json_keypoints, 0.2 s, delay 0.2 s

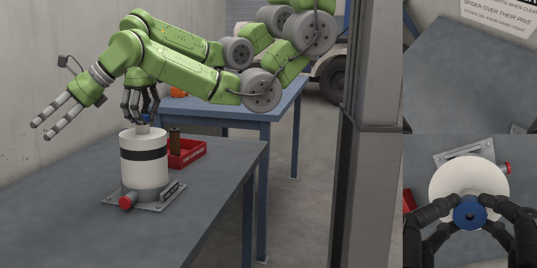R 522 83 241, 1 0 -100, 45 89 1, 21, tips 19 -19 145, 18 18 145, -18 19 146, -18 -17 145. L 667 326 291, 75 16 -65, 21 -98 0, 126, tips 19 98 129, 18 -98 131, -18 -98 131, -18 98 131. Base. Camera 201 1182 524, 13 -95 -28, -99 -13 -1
{"right": {"points": [520.8, 82.5, 361.3, 512.8, 64.2, 241.2, 531.2, 101.0, 241.4], "thumb": [19.2, -19.3, 145.1], "index": [18.4, 17.9, 145.2], "middle": [-18.4, 19.0, 145.7], "ring": [-18.4, -16.6, 145.0]}, "left": {"points": [577.5, 307.1, 368.0, 682.5, 254.6, 290.9, 651.8, 397.4, 290.2], "thumb": [18.7, 97.9, 129.4], "index": [18.4, -98.0, 131.4], "middle": [-18.4, -98.4, 131.2], "ring": [-18.4, 98.0, 131.4]}, "base": [0.0, 0.0, 0.000]}

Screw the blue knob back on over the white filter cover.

{"right": {"points": [521.1, 82.8, 361.3, 504.2, 48.1, 241.1, 539.6, 117.8, 241.4], "thumb": [18.2, -37.9, 146.0], "index": [18.4, 39.2, 146.1], "middle": [-18.4, 36.2, 146.5], "ring": [-18.4, -39.3, 146.0]}, "left": {"points": [577.5, 307.3, 368.2, 682.5, 254.8, 291.0, 651.8, 397.6, 290.3], "index": [18.4, -99.2, 130.2], "middle": [-18.4, -98.5, 130.9], "ring": [-18.4, 99.4, 130.8]}, "base": [0.1, 0.0, 0.000]}
